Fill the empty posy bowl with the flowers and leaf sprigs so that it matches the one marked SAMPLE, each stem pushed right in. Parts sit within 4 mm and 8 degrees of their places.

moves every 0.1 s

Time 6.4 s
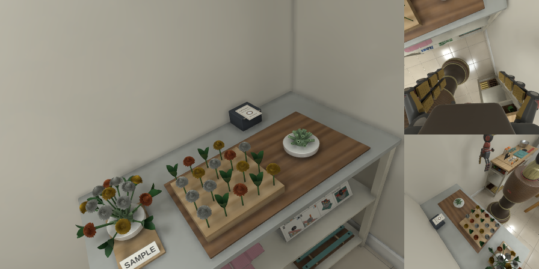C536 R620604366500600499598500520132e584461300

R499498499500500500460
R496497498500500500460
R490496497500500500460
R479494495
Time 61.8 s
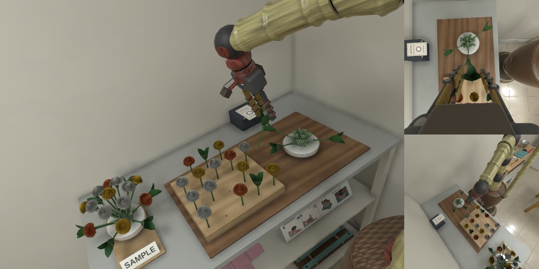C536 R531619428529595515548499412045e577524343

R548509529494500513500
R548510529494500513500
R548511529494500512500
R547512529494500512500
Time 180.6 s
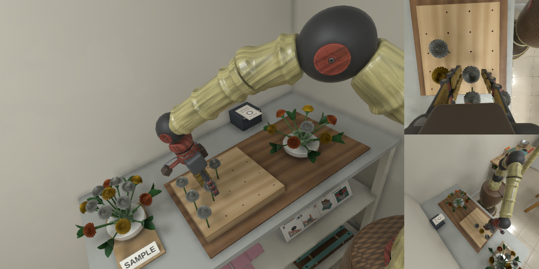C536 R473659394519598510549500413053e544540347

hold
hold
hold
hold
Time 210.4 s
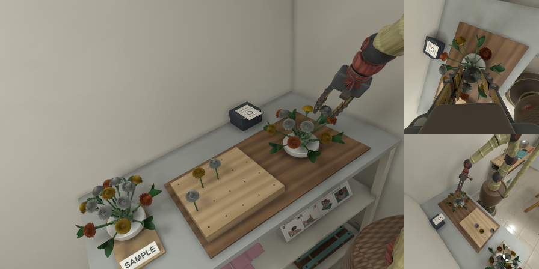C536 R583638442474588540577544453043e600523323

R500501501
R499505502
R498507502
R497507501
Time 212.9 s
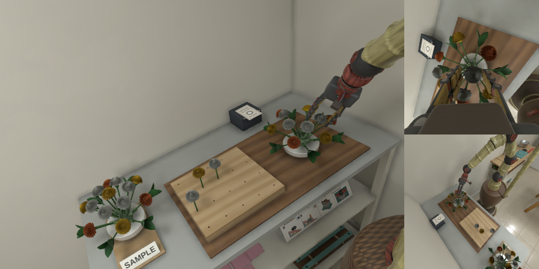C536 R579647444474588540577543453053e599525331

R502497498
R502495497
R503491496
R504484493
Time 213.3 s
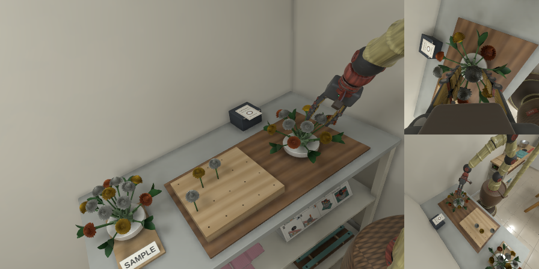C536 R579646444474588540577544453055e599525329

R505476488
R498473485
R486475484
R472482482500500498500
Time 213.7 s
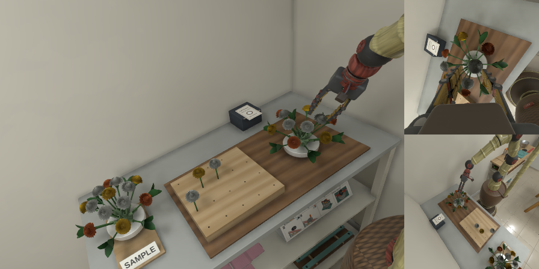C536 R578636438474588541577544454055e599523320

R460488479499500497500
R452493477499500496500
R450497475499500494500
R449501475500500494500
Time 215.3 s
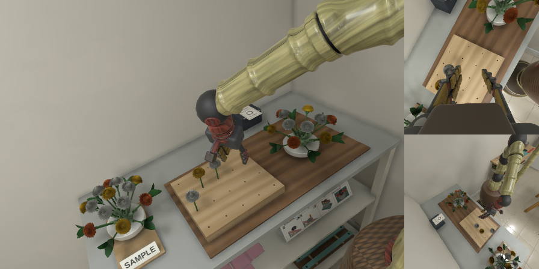C536 R497640403510592538586511449055e570526334

R450504475499501494500
R451505475499500494500
R451506476499500495500
R454507477
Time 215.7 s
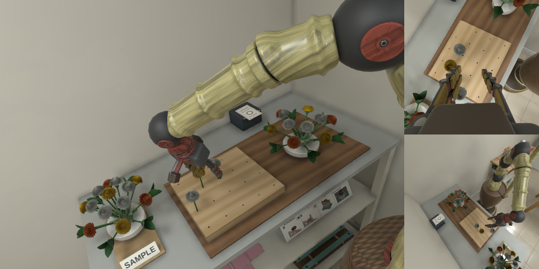C536 R473643392521591536586501448055e550534337

R460507480500500499500
R471506485
R481504490
R491502495
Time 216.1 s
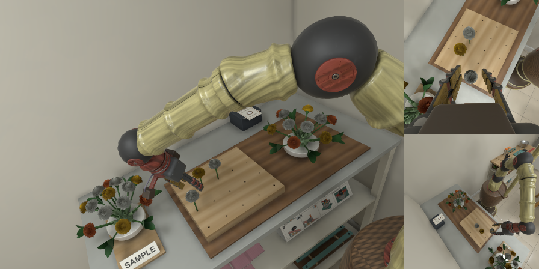C536 R459646386522590536586500448055e538541336

R498500498
hold
hold
hold
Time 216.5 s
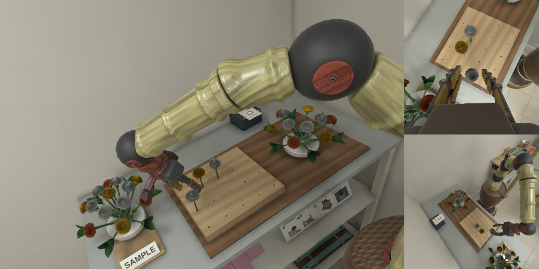C536 R458647386522591536586500448055e537541336

hold
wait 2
R501504499
R501511498
R502521498
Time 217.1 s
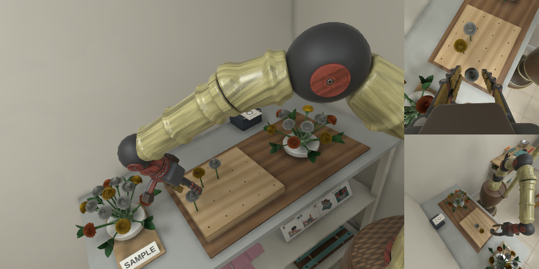C536 R458649385522591536586500448055e537542336

R501526498500500500500
R502523499
R501514499
R502505499500500500500
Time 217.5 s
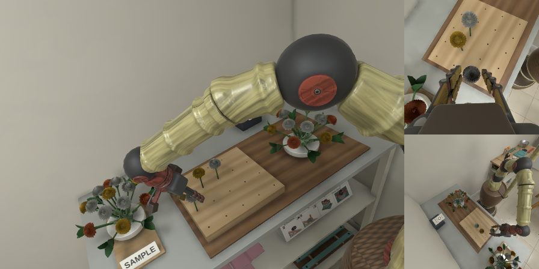C536 R458659385522591536586500448055e533545337

R502500499
hold
R501498500500500500480
hold
R501498499
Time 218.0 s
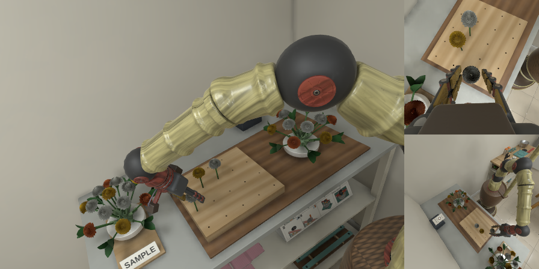C536 R458659385523590536586499448055e533545337

hold
hold
hold
hold
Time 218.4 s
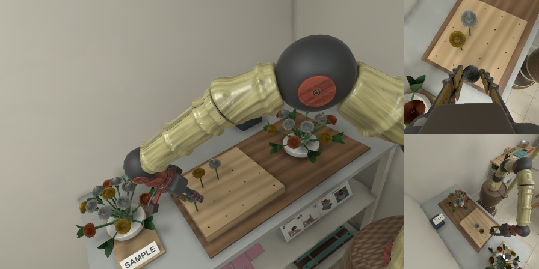C536 R458659385523590536586499448044e533545337

hold
R501497500
R501492500
R501485499
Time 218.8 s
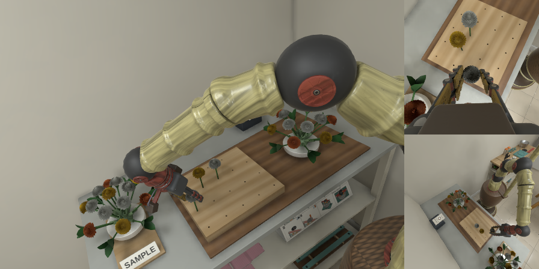C536 R458659385523590536586499448044e533545337

R502475499
R502466499
R501459499
R501458499
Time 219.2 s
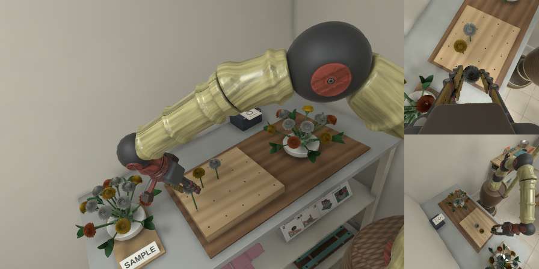C536 R458646385522591536586500448044e537541336

R501467499
R502479500
R501490500
hold
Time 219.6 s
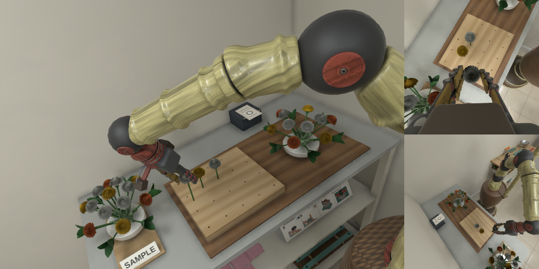C536 R458637385522591536586499448044e540539336

hold
hold
R507497502
R512495506500500501500
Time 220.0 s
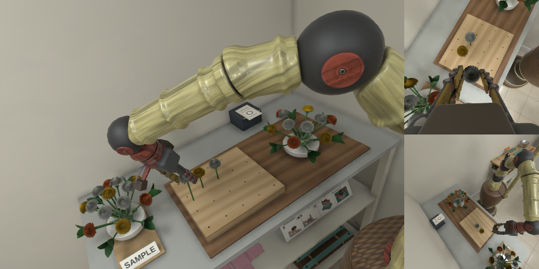C536 R458637386523590536586499448044e540538336

R522492512
R531490518499501501500
R540488524499501502500
R545486528499502502500
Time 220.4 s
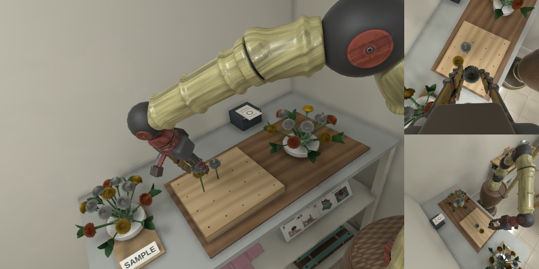C536 R470634393521591535585501448044e550533337

R548486529498502503500
R548486529498503503500
R548486529498503504500
R547486529497503504500
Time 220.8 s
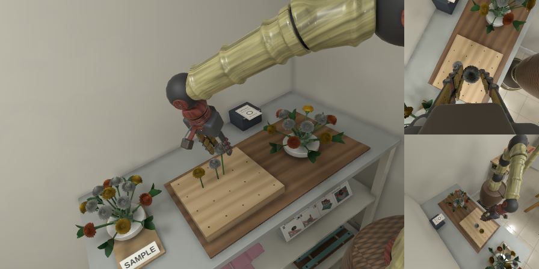C536 R490629405517593532583504445044e566527337

R548487529497503504500
R548487529497503504500
R548487529498503504500
R548487529498503504500
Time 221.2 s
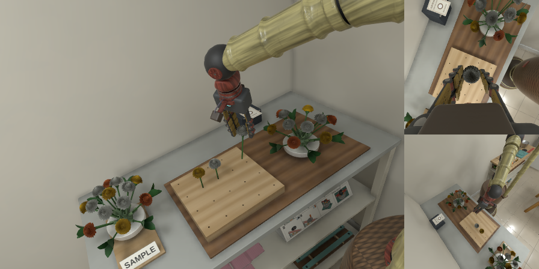C536 R510624417511596526581507441044e580523336

R548487530497503504500
R548487530497504503500
R548487530497504503500
R548488529497503503500
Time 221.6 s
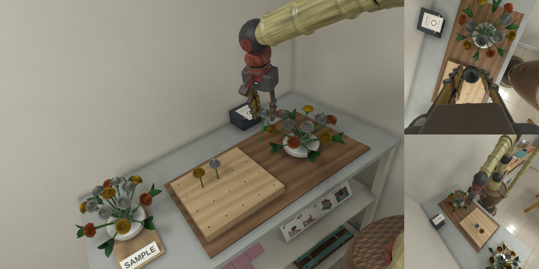C536 R529619429506598521577509437044e588521335

R548488529497503504500
R549488529497503504500
R549488529497503503500
R548488530497504503500
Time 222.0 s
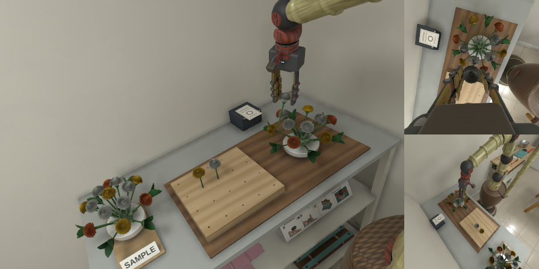C536 R547616439501599517574510434044e592521336

R548490530497504503500
R548492530497503503500
R549496530497503503500
R548499529498503503500
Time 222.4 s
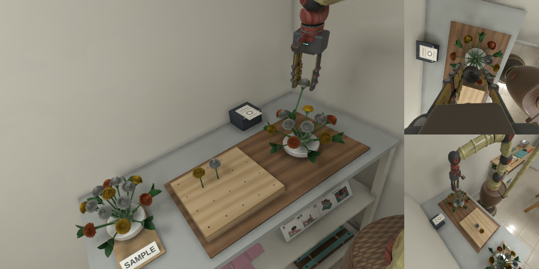C536 R569612453495599511570511429044e595522344

R543508526498503502500
R536518522498502501500
R526531516499502501500
R516539509
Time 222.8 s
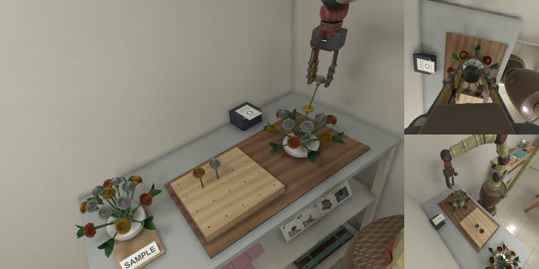C536 R585620462492599508567511427044e597525355

R504541501500501500500
R495536496
R492526495
R494516495
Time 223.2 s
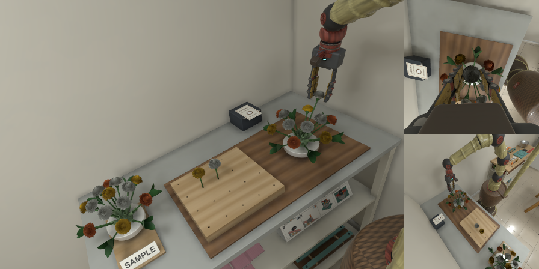C536 R585634463492599507566511426044e597528359

hold
R500501498
hold
hold
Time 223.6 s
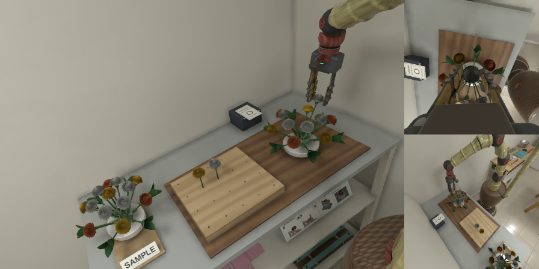C536 R584637462492599508567511426044e597528359

hold
R500498499
Re500497504
R500498499
hold
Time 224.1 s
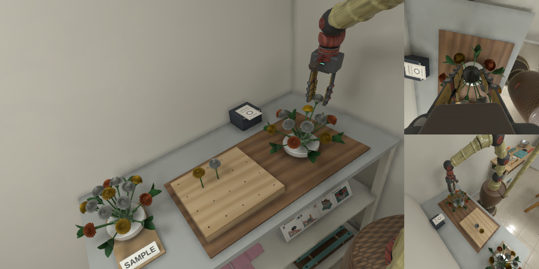C536 R584637462492599508567511426044e597527359

R500498499
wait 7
R501499499
hold
hold
R501498499
hold
R501499499
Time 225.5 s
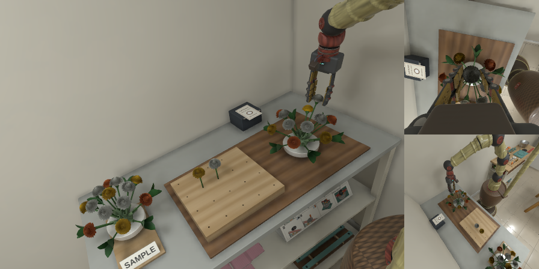C536 R584637462492599508567511426044e597527359

R500501498
R499504498
R498505498
R497505498
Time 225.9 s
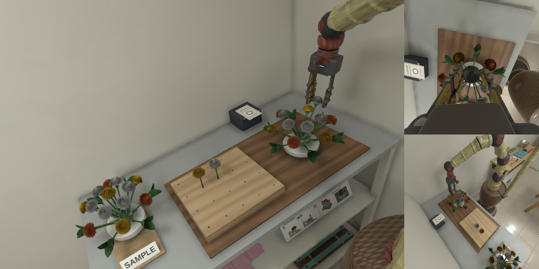C536 R583639461492599508567511426044e597528360

R497505497
R498505497
R499505497
R499504498
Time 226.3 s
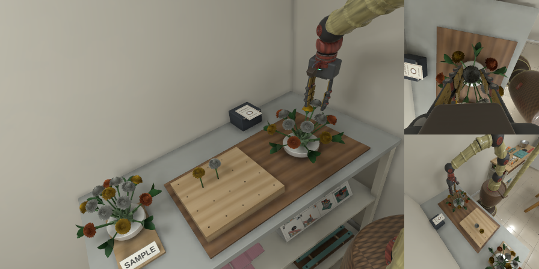C536 R582642461492599508567511426044e596528360

hold
R500499499
hold
hold
R500501498
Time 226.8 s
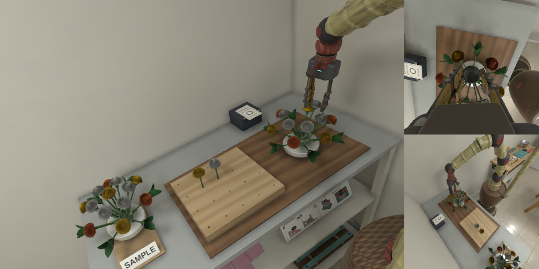C536 R581642461492599508567511426044e596528360

R498504497
R497507497
R497508497
R497507497
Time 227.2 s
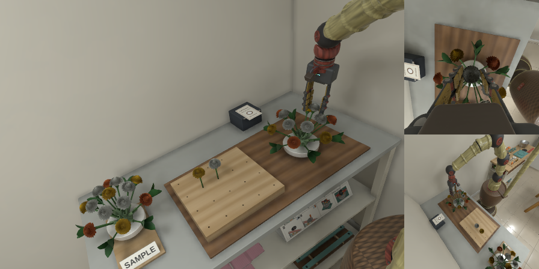C536 R580646460492599507566511426044e596529361

R498505498
hold
hold
R500500498500500500511
hold
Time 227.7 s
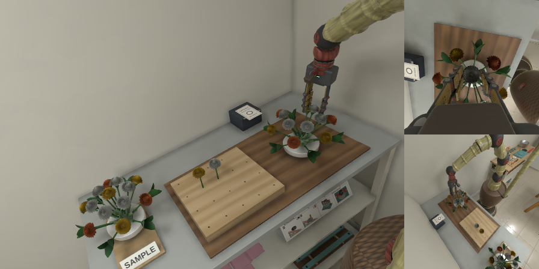C536 R580647460492599508566511426044e595529361

hold
hold
hold
hold
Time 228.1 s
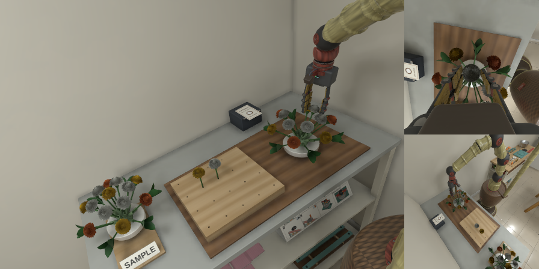C536 R579647459492599507566511426052e595529361

hold
hold
R501497499
R502493499
R502487498
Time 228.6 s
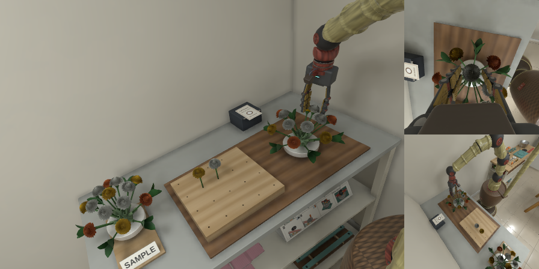C536 R579647459492599507567511426055e595529361

R501477497
R498471495
R488471492
R477476488
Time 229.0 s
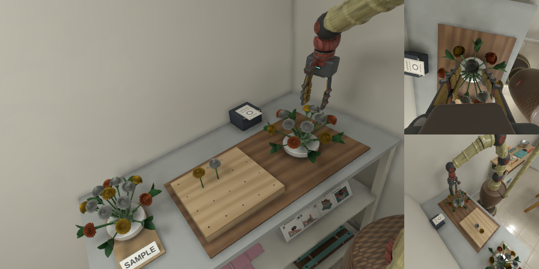C536 R579638458492599508567511426055e595526356

R464484483501499498500
R455492480501499497500
R450497478501500497500
R449501478501500497500
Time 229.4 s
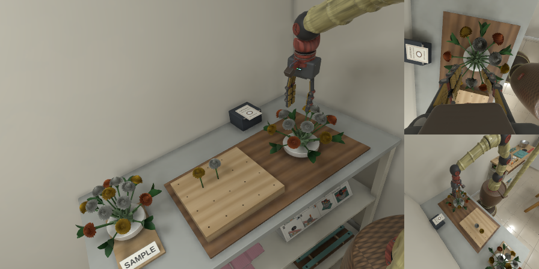C536 R560632451496600509567509427055e591524350

R450504477501500497500
R450506477501499497500
R451507478501499497500
R451507478501500497500
